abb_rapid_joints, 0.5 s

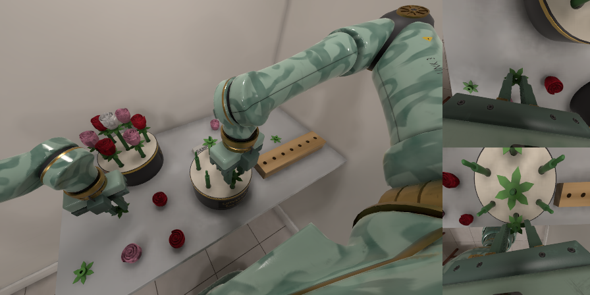R joints 117 48 -106 140 123 -95 107, 336 -171 154, 0 1 -100, 20 -98 -1, 34. L joints 98 35 -103 112 -124 92 -128, 442 128 63, 0 -1 -100, 3 -100 1, 17. Torso joints 276. Base. Camera 160 -37 508, 57 -31 -76, -48 -88 0
T_ROB_R: MoveAbsJ [116.6,48.2,-105.9,139.7,123.1,-94.7,106.8], vmax, fine, tool0;
T_ROB_R: g_MoveTo 34.3;
T_ROB_L: MoveAbsJ [98.1,34.7,-103.4,111.6,-123.9,91.7,-127.9], vmax, fine, tool0;
T_ROB_L: g_MoveTo 16.7;
Set_torso [276.4];
Set_base [0.0,0.0,0.0];

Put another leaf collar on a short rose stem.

T_ROB_R: MoveAbsJ [122.3,55.3,-103.4,136.0,131.5,-99.9,97.6], vmax, fine, tool0;
T_ROB_R: g_MoveTo 34.2;
T_ROB_L: MoveAbsJ [104.7,17.9,-96.9,104.0,-117.6,100.5,-130.2], vmax, fine, tool0;
T_ROB_L: g_MoveTo 12.8;
Set_torso [277.5];
Set_base [0.2,-0.1,0.0];
